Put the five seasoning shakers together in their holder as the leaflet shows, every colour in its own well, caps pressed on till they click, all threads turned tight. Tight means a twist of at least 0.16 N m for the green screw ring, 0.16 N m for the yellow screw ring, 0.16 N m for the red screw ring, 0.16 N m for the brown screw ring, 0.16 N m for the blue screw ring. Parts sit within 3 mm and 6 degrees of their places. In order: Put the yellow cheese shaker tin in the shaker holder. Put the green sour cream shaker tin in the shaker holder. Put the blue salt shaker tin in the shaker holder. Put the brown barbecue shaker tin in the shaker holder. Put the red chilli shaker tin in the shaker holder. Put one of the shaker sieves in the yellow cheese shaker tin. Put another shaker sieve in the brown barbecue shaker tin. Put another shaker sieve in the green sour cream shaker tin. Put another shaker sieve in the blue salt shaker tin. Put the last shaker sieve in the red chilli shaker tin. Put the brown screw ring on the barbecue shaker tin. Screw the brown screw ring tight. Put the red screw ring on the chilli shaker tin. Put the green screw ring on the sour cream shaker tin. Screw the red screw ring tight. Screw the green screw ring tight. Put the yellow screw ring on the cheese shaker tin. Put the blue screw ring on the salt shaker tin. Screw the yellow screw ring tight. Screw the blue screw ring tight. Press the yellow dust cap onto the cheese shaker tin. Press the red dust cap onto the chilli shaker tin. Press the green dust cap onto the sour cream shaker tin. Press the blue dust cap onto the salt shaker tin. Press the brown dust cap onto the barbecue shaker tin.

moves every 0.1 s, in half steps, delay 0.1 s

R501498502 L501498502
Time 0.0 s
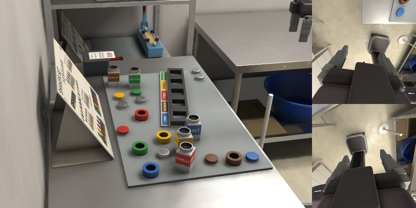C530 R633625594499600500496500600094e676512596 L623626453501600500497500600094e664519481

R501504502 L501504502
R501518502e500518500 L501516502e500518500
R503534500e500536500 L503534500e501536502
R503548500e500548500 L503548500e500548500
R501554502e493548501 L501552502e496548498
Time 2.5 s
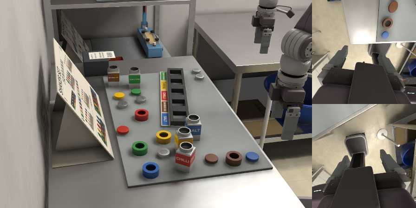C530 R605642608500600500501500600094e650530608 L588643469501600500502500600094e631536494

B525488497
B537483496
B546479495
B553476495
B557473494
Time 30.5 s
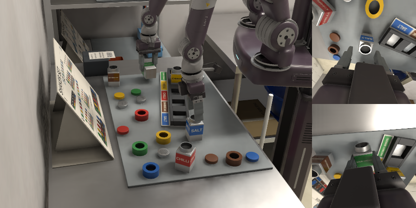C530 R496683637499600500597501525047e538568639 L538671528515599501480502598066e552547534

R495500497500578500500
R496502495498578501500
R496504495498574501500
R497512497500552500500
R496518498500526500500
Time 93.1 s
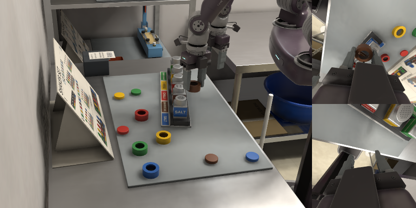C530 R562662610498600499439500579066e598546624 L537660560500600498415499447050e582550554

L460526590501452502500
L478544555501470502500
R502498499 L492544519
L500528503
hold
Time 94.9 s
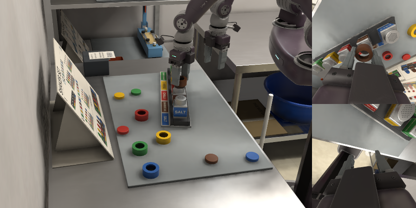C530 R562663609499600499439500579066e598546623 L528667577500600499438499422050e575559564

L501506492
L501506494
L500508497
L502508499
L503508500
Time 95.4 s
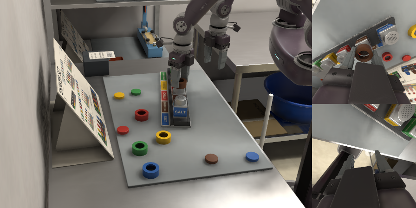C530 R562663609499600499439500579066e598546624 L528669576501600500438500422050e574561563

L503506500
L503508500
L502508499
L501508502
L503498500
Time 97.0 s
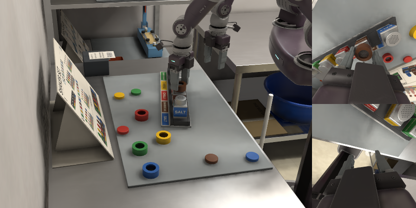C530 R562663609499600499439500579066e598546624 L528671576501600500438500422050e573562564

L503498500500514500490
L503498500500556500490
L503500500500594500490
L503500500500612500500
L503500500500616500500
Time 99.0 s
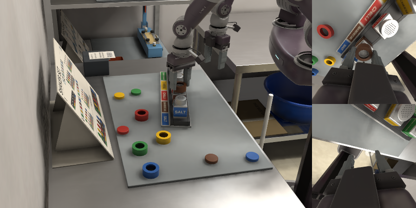C530 R562663609499600499439500579066e598546624 L528672576501600500590499543050e573562563

L503500500498614501500
L502500499500614500500
L502500499500602500510
L502500499500560500500
hold
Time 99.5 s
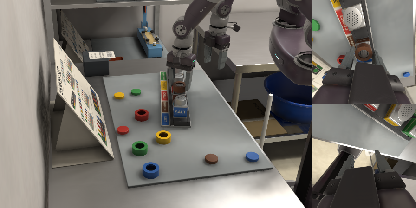C530 R562663609499600499439500579066e598546624 L528672576501600500587499451060e573562564

L501498502501502502500
L501498502501488502500
L503498500500448500500
L502498499500410500500
L502500499500392500500
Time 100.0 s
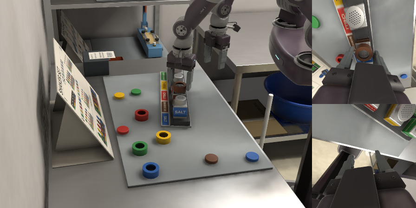C530 R562663609499600499439500579066e598546623 L528672576501600500596499470060e573562563

L503500500500390500500
L503500500499390498500
L501498502500390500500
L501500502500392500500
L503500500500392500500
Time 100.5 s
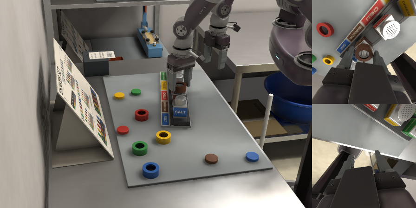C530 R562663609499600499439500579066e598546624 L528672576500600500577500564060e573563564

L503500500500390500500
L502498499500390500500
L502498499500390500500
L503500500500390500500
L501500502501390502500
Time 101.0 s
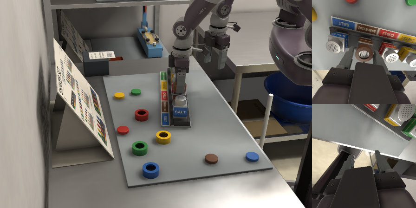C530 R562663609499600499439500579066e598546624 L528673576501600499488501599060e573563564

L501500502501392502500
L502498499500390500500
L503500500500390500500
L503500500500390500500
L503500500501390502500
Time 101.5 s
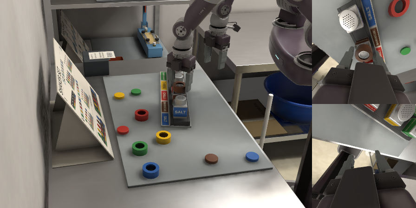C530 R562663609499600499439500579066e598546624 L528673576501600499410501545060e573563564

L500498500501392502500
L500498500500406500500
L503498500500444500500
L503498500500480500500
hold
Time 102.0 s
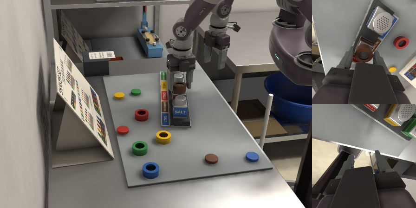C530 R562663609499600499439500579066e598546624 L528673576501600500404501472060e573563564

hold
L502498499500500500487
hold
hold
L501498502
L501498502500514500490
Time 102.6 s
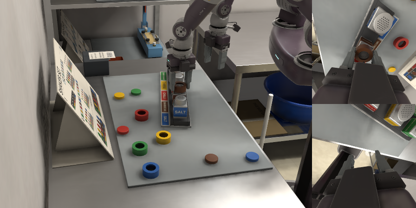C530 R562663609499600499439500579066e598546624 L528673576501600500404501472050e573563564

L501500502500552500490
L503500500501588502490
L503500500501604502500
L503500500500606500500
L501500502500606500500
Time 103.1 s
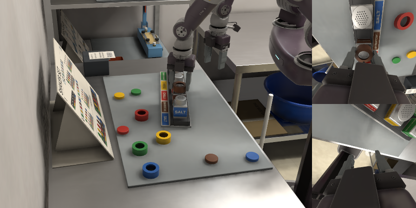C530 R562663609499600499439500579066e598546623 L528673576500600500406500534050e573563564

L503500500500604500500
L503500500500606500500
L503500500500606500500
L503500500500606500500
L503500500500606500500
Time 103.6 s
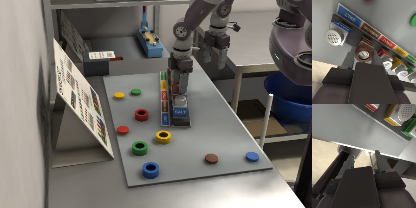C530 R562663609499600499439500579066e598546623 L528674576500600500474500597050e573563564

L503500500500606500500
L503500500500606500500
L503500500500606500500
L503500500500606500500
L502500499500606500500
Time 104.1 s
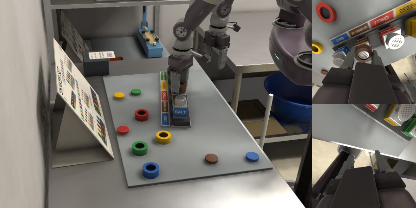C530 R562663609499600499439500579066e598546624 L528674576500600500564500577050e573563564

L502500499500606500500
L503500500498606501500
L503500500498606501500
L502500499500606500500
L502500499500606500500
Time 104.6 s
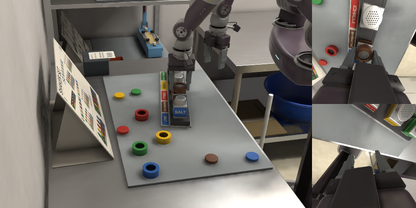C530 R562663609499600499439500579066e598546624 L528674576501600500600499491050e573564564

L502500499498606501500
L502500499498608501500
L502500499500608500500
L502500499500596500500
L502500499500570500500
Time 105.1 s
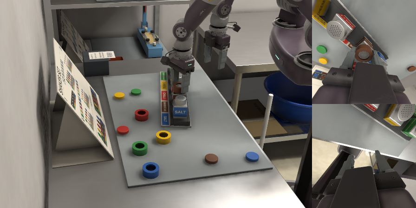C530 R562663610499600499439500579066e598546623 L528674576501600500550500413050e573564564

L502500499500544500500
L502500499500528500500
L502500499500522500500
L502500499500516500500
L500500500498510501500
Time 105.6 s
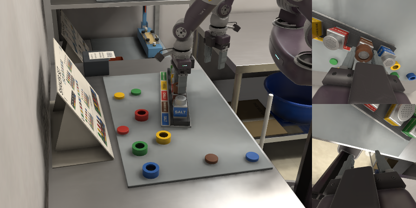C530 R562663610499600499439500579066e598546623 L528674576501600500518500402050e572564564

L500500500498506501500
L502498499500498500500
hold
hold
L503498500500500500500
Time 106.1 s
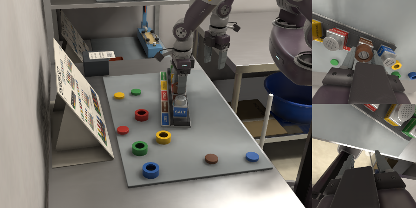C530 R562663609499600499439500579066e598546623 L528674576501600500516500401050e573564564

hold
L503498500500500500516
hold
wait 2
L500494500500498500500
L502474499500482500500
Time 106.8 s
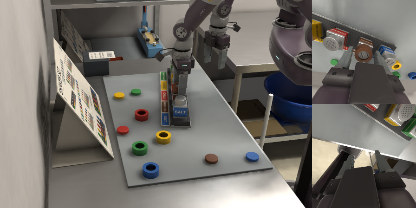C530 R562663609499600499439500579066e598546623 L528674576501600500516500401066e573564564

L505452493500464500500
L510448484498442501500
L513458479497430500500
L510476484499450498500
L505490493
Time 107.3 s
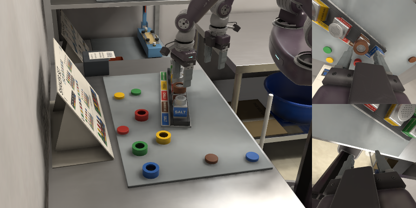C530 R562663609499600499439500579066e598546624 L529665573500600499552499414066e577557561

hold
hold
B501500500
B508502500
B521506500
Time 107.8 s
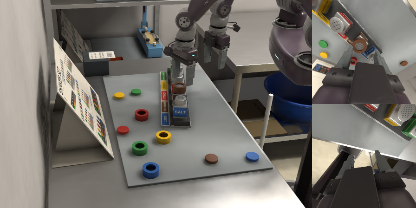C530 R562663609499600499439500579066e598546624 L530664572501600499558499419066e577556561

B536509500
B548512500
B554514500
B556515499
B552514499
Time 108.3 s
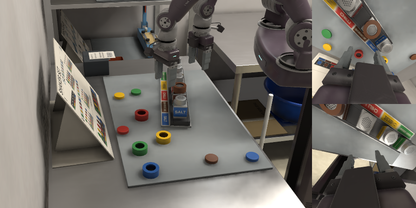C530 R543663606499600499439500579066e578546620 L510664569501600499558499419066e558556557

B544512500
L508496501 B531508500
B517504500
hold
hold
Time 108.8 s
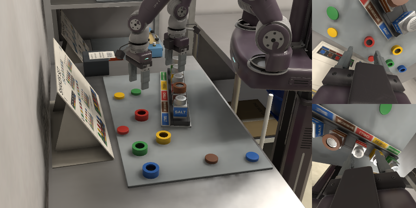C530 R522663602499600500439500579066e559546616 L490664565502600500558499419066e538556554

hold
hold
hold
hold
hold
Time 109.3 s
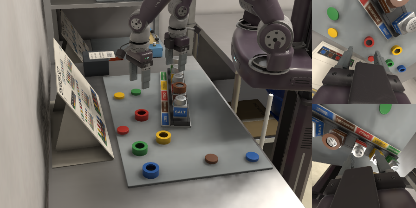C530 R523663602499600499439500579066e558546616 L490664565501600499558499419066e537556554

hold
hold
hold
L501496479500472500500
L503496456500444500500
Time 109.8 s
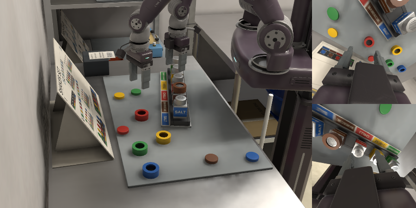C530 R523663602499600499439500579066e558546616 L490664565501600499558499419066e538556554

L506506441500418500500
L505516437498404501500
L504524432498396501500
R500494500 L504524432498394501500
R495472491 L505524434500396500500
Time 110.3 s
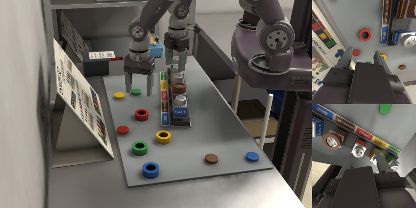C530 R523663602499600499439500579066e558546616 L491667551501600500598499479066e537556546

R485452476500498500500 L505526434500394500500
R461474444500492500500 L504526432497396500500
R437512414500488500500 L504524432497394500500
R425540399500486500500 L501526432498394501500
R424550395500486500500 L501526432498394501500
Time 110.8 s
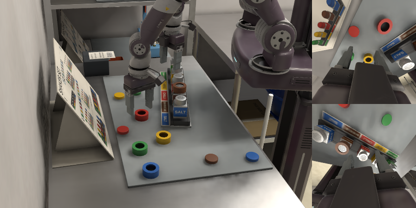C530 R515658592499600500435500576066e556548611 L492674533501600500574499567066e534560536

R426554398498486501500 L504526432498396501500
R427556399498486501500 L505524434498396501500
R434566407498484501500 L506526435498394501500
R445578421498486504500 L504528439498398501500
R465576451498492504500 L503530451498416501500
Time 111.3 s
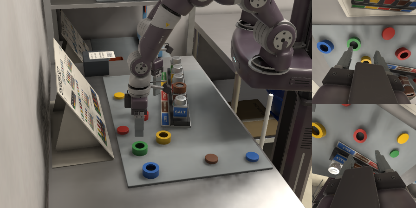C530 R496673565501600501426500567066e542572595 L492681516501600500488500599066e532566525

R485562479497496503500 L502528465498440501500
R496536495 L503516482498468501500
L505504496
hold
L503498503500500500500
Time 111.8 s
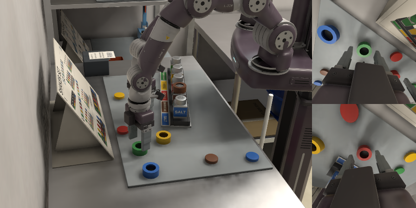C530 R491686558500600500423500564066e539587590 L493687507501600500444501583066e531571520

L501498502
hold
hold
R501498504
L503496503
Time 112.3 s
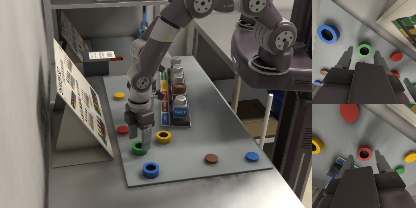C530 R491686558499600500423500564066e539587590 L493687507501600500444501583066e531571520

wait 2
L501498502
hold
R503504503
R504516502
R504526502
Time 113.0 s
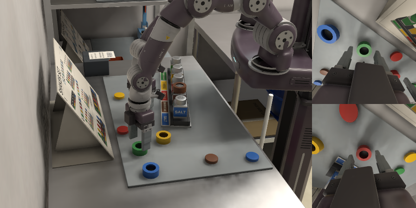C530 R491687559499600500423500564066e539587591 L493687508501600500444501583066e531571520

R504532502
R503526503
R501514502
R501504502
hold
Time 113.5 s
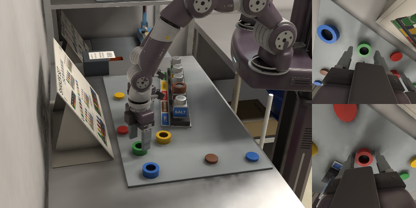C530 R491693559499600500423500564066e538593590 L493687508501600500444501583066e531571520

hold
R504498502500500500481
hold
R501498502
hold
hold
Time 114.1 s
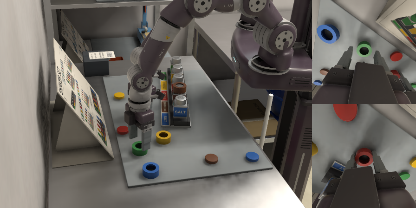C530 R492693559499600500423500564049e538593590 L493687508501600500444501583066e531571520

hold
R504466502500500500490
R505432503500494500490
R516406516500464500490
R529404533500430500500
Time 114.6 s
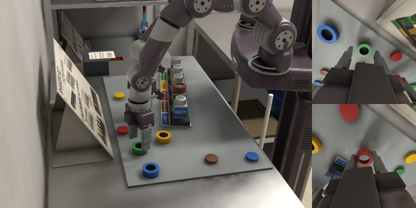C530 R492685559499600500421500561049e539587591 L493687508501600500444501583066e531571520

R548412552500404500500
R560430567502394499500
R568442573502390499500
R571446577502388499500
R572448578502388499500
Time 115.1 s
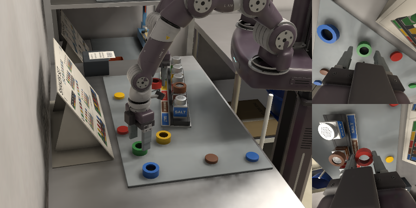C530 R505665574498600499403498477049e548561600 L493687508501600500444501583066e531571520

R573450580503388500500
R573454580503388500500
R572464578503390497500
R560504567503398497500
R548544552502414499500
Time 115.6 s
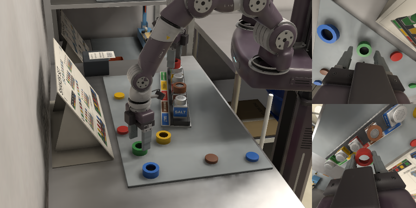C530 R522655593498600499466498406049e562544613 L493687508501600500444501583066e531571520

R527560530500448500500
R512554511
R504530502
R503510500501500502500
hold
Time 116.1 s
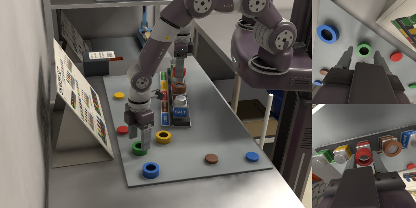C530 R527667598499600499496499400049e559548613 L492687508501600500444501583066e531571520

hold
hold
R500500503 L503502503
R500502503 L505506506
R500504503 L505510506
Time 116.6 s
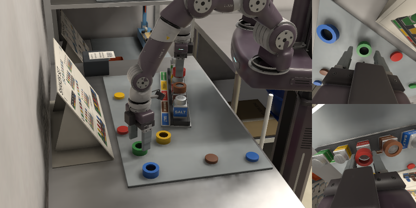C530 R527667598499600499497499400049e559548613 L493687508501600500444501583066e531572520

R501506502503500500500 L503510503
R501508502 L501510502
R503508500500500500500 L501508502
R501506502 L503510500
R501506502 L503510500
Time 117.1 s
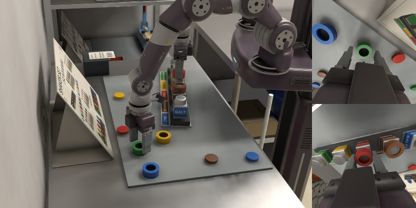C530 R526669598499600500497500400049e557550612 L493691508501600500444501583066e530574520

R501508502 L501510502
R503508500 L501508502
R501506502 L501508502
R503504503 L501506502
hold
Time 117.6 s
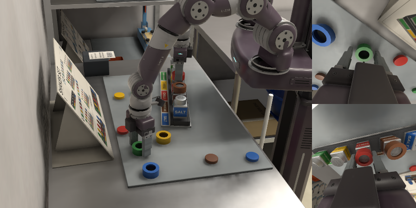C530 R526671598499600500497500400049e556551612 L493694508501600500444501583066e529576519

R501498502 L501496502
hold
hold
hold
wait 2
R503498503500546500500 L501498502500502500481
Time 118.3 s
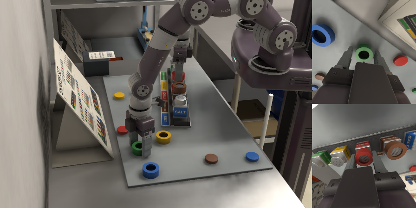C530 R526671598499600500497500400049e556551612 L493694508501600500444501583066e529576519

R503500503501592502500
R503500503501614502500 L504498502500500500500
R503500503501614502500 L504498502
R503500503500616500500 L501496502
R501500502500614500500
